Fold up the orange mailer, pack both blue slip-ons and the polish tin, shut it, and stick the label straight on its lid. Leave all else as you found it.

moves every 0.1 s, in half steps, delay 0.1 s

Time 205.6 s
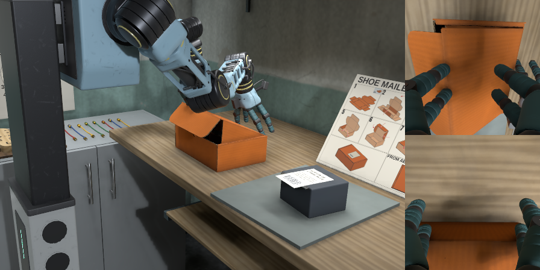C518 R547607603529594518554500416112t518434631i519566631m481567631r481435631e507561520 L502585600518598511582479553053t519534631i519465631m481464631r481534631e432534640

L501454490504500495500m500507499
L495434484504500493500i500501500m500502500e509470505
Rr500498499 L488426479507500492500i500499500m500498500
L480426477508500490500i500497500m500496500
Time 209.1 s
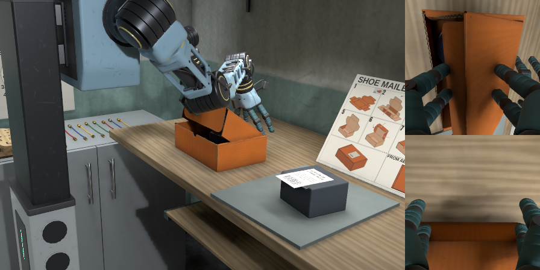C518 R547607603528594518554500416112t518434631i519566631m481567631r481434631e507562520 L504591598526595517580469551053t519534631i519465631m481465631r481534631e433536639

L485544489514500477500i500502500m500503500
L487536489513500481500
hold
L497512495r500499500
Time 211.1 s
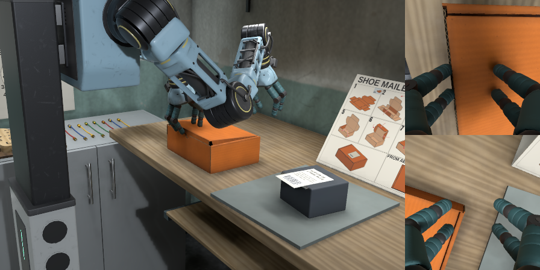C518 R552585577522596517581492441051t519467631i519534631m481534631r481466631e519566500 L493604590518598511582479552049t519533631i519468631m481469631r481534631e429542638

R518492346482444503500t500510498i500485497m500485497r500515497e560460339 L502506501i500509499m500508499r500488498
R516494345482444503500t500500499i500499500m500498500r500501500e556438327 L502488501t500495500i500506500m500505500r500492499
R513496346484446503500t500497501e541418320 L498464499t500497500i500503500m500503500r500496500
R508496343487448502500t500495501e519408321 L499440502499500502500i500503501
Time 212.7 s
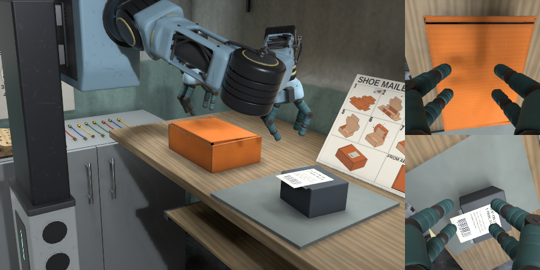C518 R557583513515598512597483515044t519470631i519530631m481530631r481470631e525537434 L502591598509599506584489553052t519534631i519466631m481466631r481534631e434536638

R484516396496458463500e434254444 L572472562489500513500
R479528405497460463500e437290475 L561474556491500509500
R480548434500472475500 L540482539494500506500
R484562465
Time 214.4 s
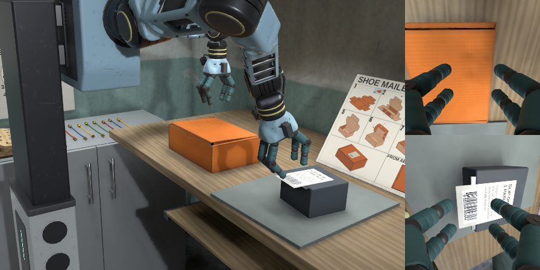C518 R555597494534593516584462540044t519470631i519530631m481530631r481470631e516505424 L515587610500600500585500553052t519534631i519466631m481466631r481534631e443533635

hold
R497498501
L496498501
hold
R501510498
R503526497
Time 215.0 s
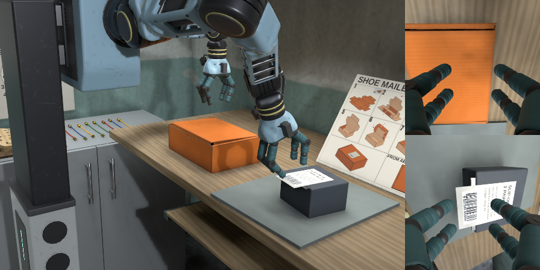C518 R555597495534593517584462540044t519470631i519530631m481530631r481470631e516505424 L515587610500600500585500553052t519534631i519466631m481466631r481534631e443533635

R505540497
R504546499
R508540503
R511528506
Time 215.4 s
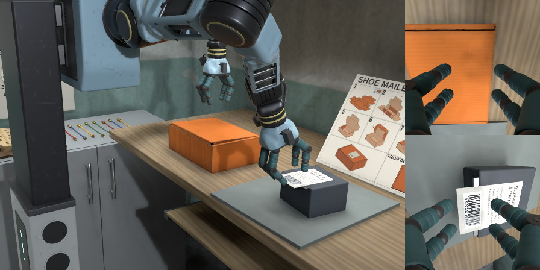C518 R556602494534593517584462540044t519470631i519530631m481530631r481470631e517510424 L515587610500600500585500553052t519534631i519466631m481466631r481534631e443533635

R513514506
R516502509
R515492507
R512486508
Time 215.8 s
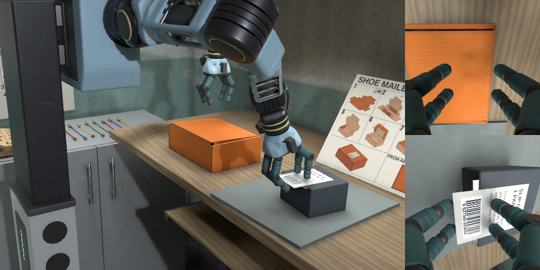C518 R558606495534593516584462540044t519470631i519530631m481530631r481470631e518515424 L515587610500600500585500553052t519534631i519466631m481466631r481534631e443533635

R507482504
R503480503
R501480503
R499482502
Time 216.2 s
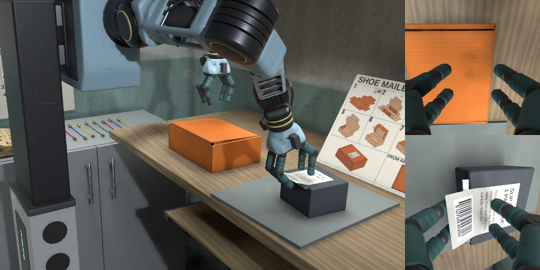C518 R560604496534593516584462540044t519470631i519530631m481530631r481470631e518515424 L515587610500600500585500553052t519534631i519466631m481466631r481534631e443533635

R499486502
hold
hold
hold
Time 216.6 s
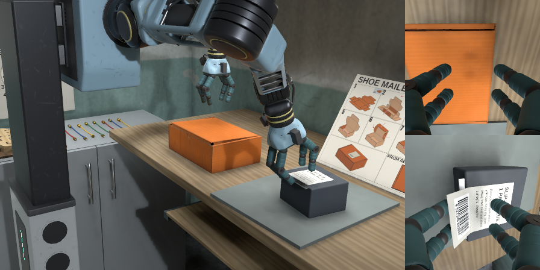C518 R560602496534593517584462540044t519470631i519530631m481530631r481470631e518514424 L515587610500600500585500553052t519534631i519466631m481466631r481534631e443533635

R496498499t500502500i500497500m500497500r500502500
Rt500512500i500488500m500488500r500512500
R494496498i500488500m500488500
R494496498t500512500i500487500m500488500r500512500
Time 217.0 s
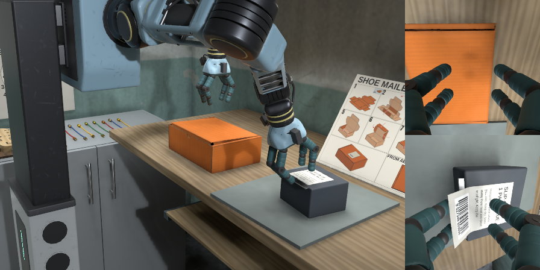C518 R560602496534593517584462540038t519473631i519527631m481527631r481473631e518514424 L515587610500600500585500553052t519534631i519466631m481466631r481534631e443533635

R492496497i500494500m500494500r500506500
Rt500505499i500492498m500492498r500508498
R492498497t500504500i500495500m500495500r500505500
Rt500501499i500497499m500498499r500502499
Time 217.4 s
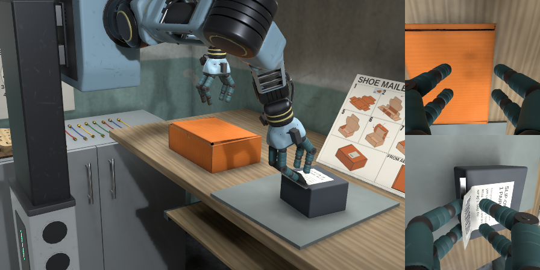C518 R560601496534593516584462540014t519485631i519515631m481515631r481484631e518513424 L515587610500600500585500553052t519534631i519466631m481466631r481534631e443533635

R492496499t500505498i500493497m500493497r500507497
Rt500501499i500498499m500498499r500502499
R492496499t500505499i500493498m500493498r500507498
Rt500507498i500489496m500489496r500511496
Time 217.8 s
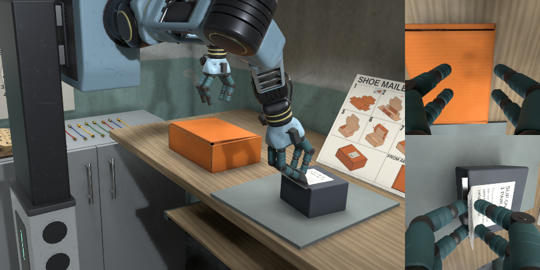C518 R559601496534593516584462540005t519489630i519510629m481510629r481489629e518512424 L515587610500600500585500553052t519534631i519466631m481466631r481534631e443533635

R494498498t500508497i500488495m500488495r500512495
R494498498t500497501i500503501m500503501r500497501
R494498498t500501500i500498499m500497499r500503499
Rt500504498i500492496m500492496r500508496
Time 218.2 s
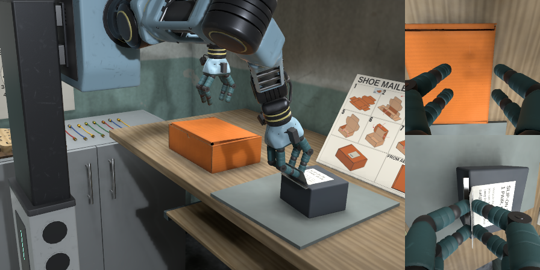C518 R559601496534593517584462540000t519492629i519506628m481507629r481493629e517511424 L515587610500600500585500553052t519534631i519466631m481466631r481534631e443533635

R496498499t500506497i500490495m500489495r500511495
Rt500506498i500490496
Rt500506498m500490496
hold
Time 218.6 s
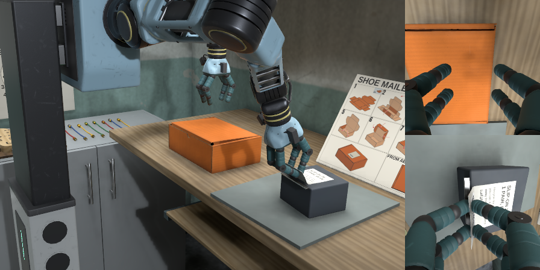C518 R558601495534593516584462540000t519492629i519505628m481506628r481493628e517511424 L515587610500600500585500553052t519534631i519466631m481466631r481534631e443533635

Rt500504501i500499501m500499500r500503500
hold
Ri500498500
Rt500505500i500496499
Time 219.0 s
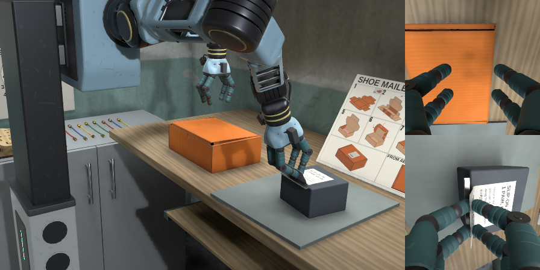C518 R558601495534593517584462540000t519493630i519506630m481507629r481493630e517511424 L515587610500600500585500553052t519534631i519466631m481466631r481534631e443533635

Rt500505499r500502500
Rt500506498i500496499
hold
hold
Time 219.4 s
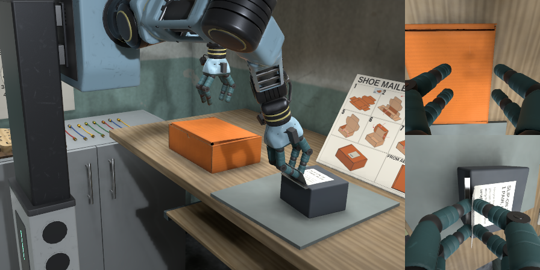C518 R558601495534593517584462540000t519494631i519507631m481507629r481493630e517511424 L515587610500600500585500553052t519534631i519466631m481466631r481534631e443533635

hold
hold
R498498499
R498496499
R500490500
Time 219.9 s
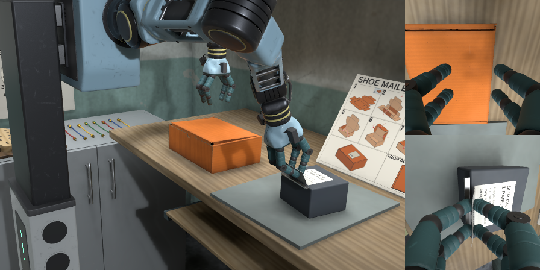C518 R558601495534593517584462540000t519495631i519507631m481507630r481494630e517511424 L515587610500600500585500553052t519534631i519466631m481466631r481534631e443533635

R501486503
R505480504
R507476504
R509470505
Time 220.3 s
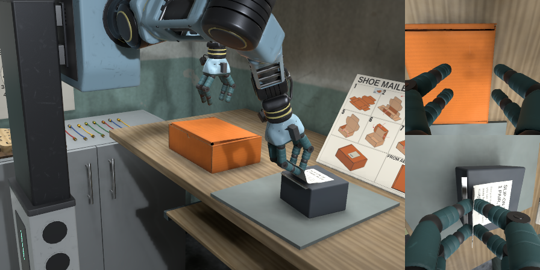C518 R559599496534593517584462540000t519495631i519508631m481507630r481493630e517510424 L515587610500600500585500553052t519534631i519466631m481466631r481534631e443533635

R511464506
R513458506
R515452507
R515444507
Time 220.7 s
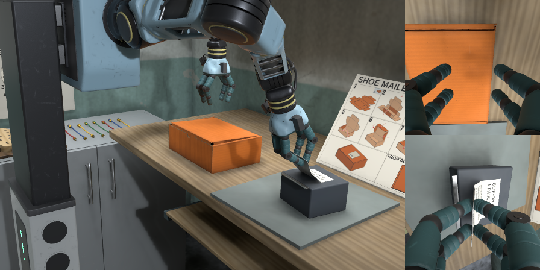C518 R561593497534593517584462540000t519495631i519508631m481507629r481493630e517508424 L515587610500600500585500553052t519534631i519466631m481466631r481534631e443533635

R515436507
R510430508
R510430508
R504448506
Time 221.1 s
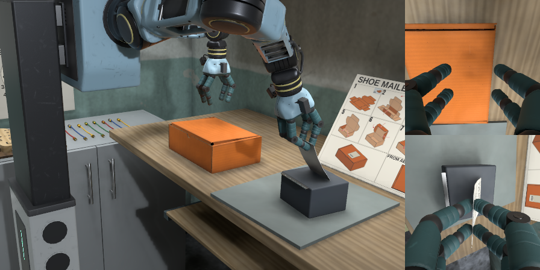C518 R564583498534593516584462540000t519495631i519508631m481507629r481493630e515505424 L515587610500600500585500553052t519534631i519466631m481466631r481534631e443533635

hold
hold
hold
hold
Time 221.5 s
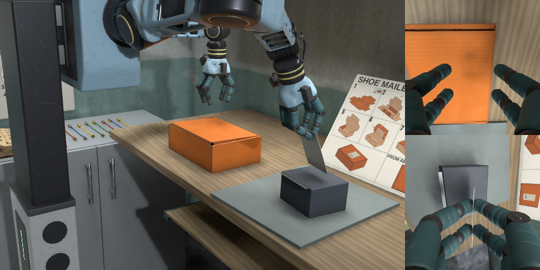C518 R564578498534593516584462540000t519495631i519508631m481507629r481493630e515503424 L515587610500600500585500553052t519534631i519466631m481466631r481534631e443533635

R498476499 Lt500494500i500506500m500506500r500494500
R494458506 Lt500488500i500512500m500512500r500488500
R479450546501498503500 Lt500488500i500512500m500512500
R460460588500494506500 Lt500488500i500512500m500512500r500488500
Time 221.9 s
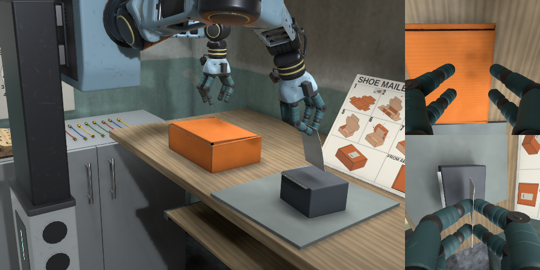C518 R564575499534593516584462540000t519495631i519508631m481507629r481493630e514502423 L515587610500600500585500553037t519526631i519473631m481473631r481527631e443533635

R445476621502492507500e576730563 Lt500488500i500512500m500512500r500489500
R440488636503492505500 Lt500492500i500511500m500511500r500489500
R433496644504490499500 Lt500495500i500505500m500505500r500496500
R425500650504488495500 Lt500497500i500504500m500504500r500496500
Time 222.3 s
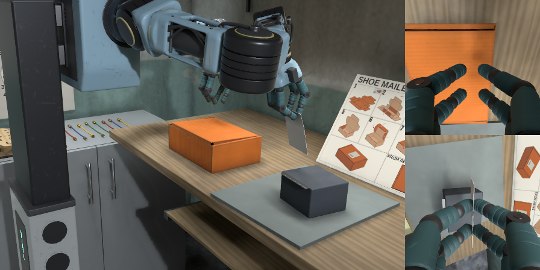C518 R557571516530594519583465543000t519495631i519508631m481507629r481493630e523528430 L515587610500600500585500553011t519514631i519486631m481486631r481515631e443533635

R418502652504488487500 Lt500497499i500504499m500504499r500497499
R413502648506488481500 Lt500492497i500512495m500512495r500489496
R410504643513490475500 Lt500497499i500504499m500504499r500497499
R408506638518490470500 Lt500502501i500498501m500498501r500500501
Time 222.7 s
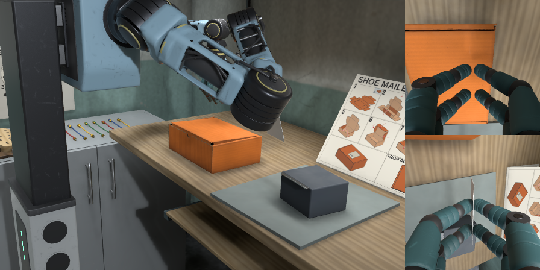C518 R545572540534591523578459547000t519495631i519508631m481507629r481493630e531550454 L515587610500600500585500553000t519508630i519493629m481493629r481509629e443533635

R405508635524490466500
R400510631528490461500
R394512627532492456500e474534616 Lr500501501
R393516625535494451500e466530615
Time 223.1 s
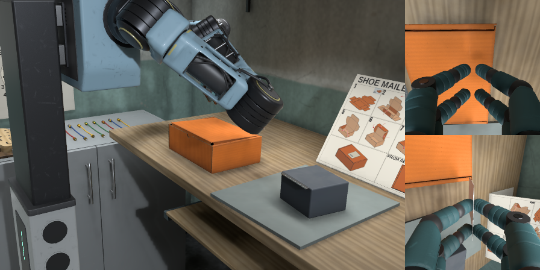C518 R531573562549580534566440545000t519495631i519508631m481507629r481493630e531559476 L515587610500600500585500553005t519511631i519490631m481489631r481511631e443533635

R393526618535498444500e455528618
R399538608534500442500e444526612
R422550575526500454500
R453554539
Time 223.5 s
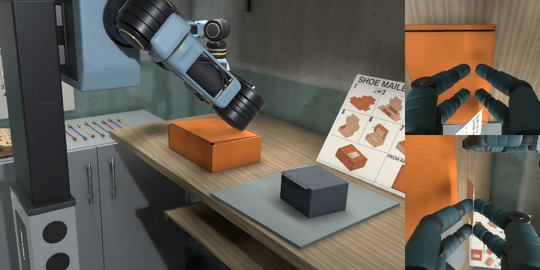C518 R515577581570555546545417532000t519495631i519508631m481507629r481493630e524563495 L515587610500600500585500553006t519511631i519489631m481489631r481511631e443533635

R481544513508498488500
R496528499
hold
hold
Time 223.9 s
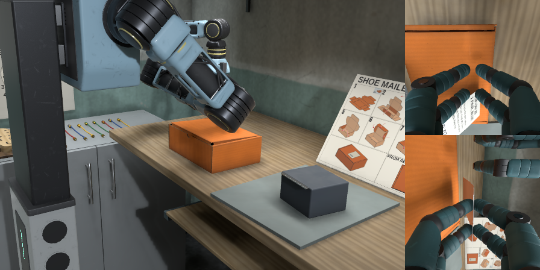C518 R512583585574547549537412528000t519495631i519508631m481507629r481493630e520566500 L515587610500600500585500553006t519511631i519489631m481489631r481511631e443533635

hold
hold
hold
hold
R499500496 L499498496
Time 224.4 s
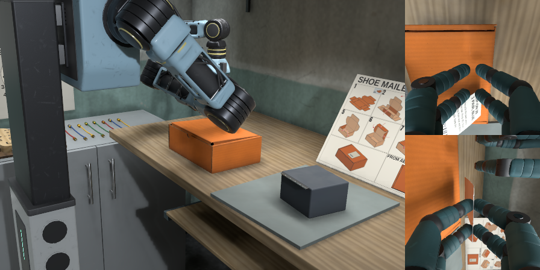C518 R512584585573547549537412528000t519495631i519508631m481507629r481493630e520566499 L515587610500600500585500553006t519511631i519489631m481489631r481511631e442533635

hold
R499500496 L499498496
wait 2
R497510497
R495522496
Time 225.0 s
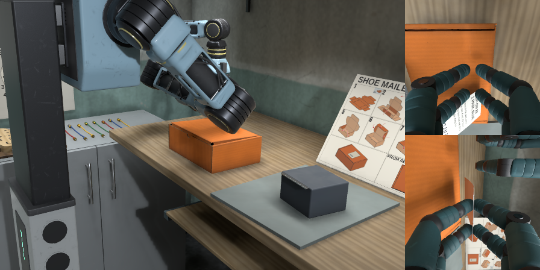C518 R512584584573547549537412528000t519495631i519508631m481507629r481493630e520566499 L515587610500600500585500553006t519511631i519489631m481489631r481511631e443533635

R493532496499500502500
R493534496499500504500 L499500496
R492536493496500507500 L508508482
R490536492495500509500 L518520466500498500500
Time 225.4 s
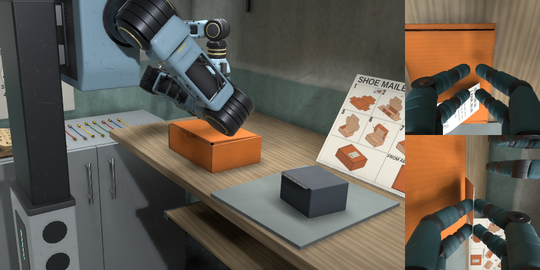C518 R511589584573548549538412529000t519495631i519508631m481507629r481493630e519567498 L515587610500600500585500553006t519511631i519489631m481489631r481511631e443533635

R489534490491500514500e497504495 L525528451
R489532490488500517500 L529530444
R491528491487500519500 L528530442501498498500
R492526493487500521500 L527530444
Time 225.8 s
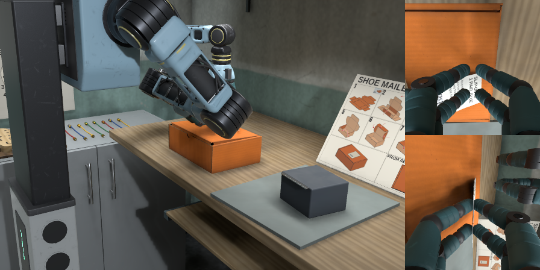C518 R510595583569555546544417533000t519495631i519508631m481507629r481493630e518568497 L519591603500600500584500554006t519511631i519489631m481489631r481511631e447535632

R492522493487500519500 L527532444501498498500
R493516496488500517500 L526534447500498500500
R495510496492500512500 L520538460
L508542475
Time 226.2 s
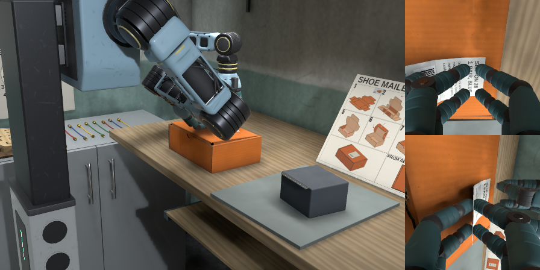C518 R508598582563565542553424538000t519495631i519508631m481507629r481493630e517569497 L524596595500600500584500555006t519511631i519489631m481489631r481511631e453538626

L499540489
L497536497
L498528499
L498522499
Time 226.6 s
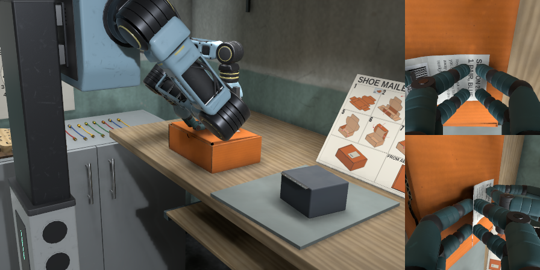C518 R508599582562567541554426539000t519495631i519508631m481507629r481493630e517569497 L524603593500600500583500555006t519511631i519489631m481489631r481511631e455540624

L499520497
L498518499
hold
hold
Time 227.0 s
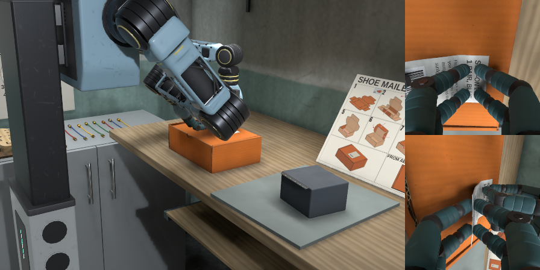C518 R508599582562567541554426539000t519495631i519508631m481507629r481493631e517569497 L524604593500600500583500555005t519510630i519489631m481489631r481510630e455541623

Rt500500499i500496498m500498499
Ri500499500m500499500r500501500 L498514499r500502501
Rt500499500i500501500m500501500r500499500 Lt500502501
Rt500498500i500504500m500504500r500496500 Li500499501
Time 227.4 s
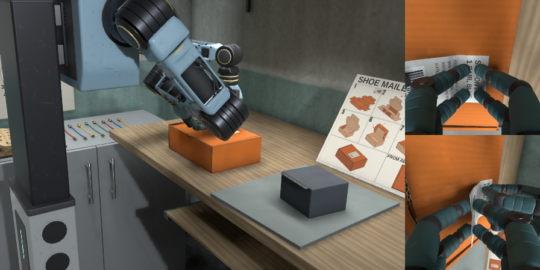C518 R508599582562567541554426539000t519494631i519508631m481507630r481493631e517569497 L524604593500600500583500555005t519510630i519489631m481489631r481510630e455541623

Rt500496500i500506500m500506500r500494500 Lt500503502r500503502
Rt500481500i500516500m500517501r500482500
Rt500475498i500517500m500517501r500477499
Rt500477497i500513500m500513501r500477498 Lm500500501r500504502
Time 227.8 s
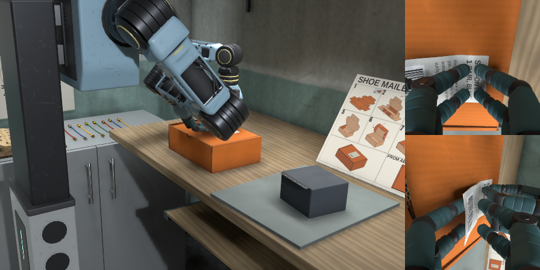C518 R508599582562567541554426539020t519482632i519518631m481517630r481482631e517569497 L524604593500600500583500555005t519510631i519489631m481489631r481510631e455541623

Rt500485497r500483498 Lt499504502
Ri500505500r500488498 Lt499505502r500505502
Rt500502501i500496500m500497500r500504500 Lt499506502r500506502
Rt500515499i500484495m500485496r500522496 L498514499
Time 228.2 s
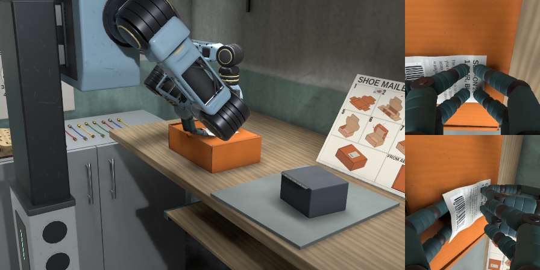C518 R509599582563566541553425539042t518466629i519523631m481524630r481466630e517569497 L524604593499600500583501555005t518509631i519488631m481489631r481509631e455541623

Rt500525495i500471488m500471488r500536489 Lt500506502m500499500r500506502
Rt500527491i500468482m500467482r500539483 Lt500506502r500506502
Rt500493503i500517504m500516504r500488504 Lt500506502
R499500497t500484506i500529509m500526508r500478507 L499514502500498500500
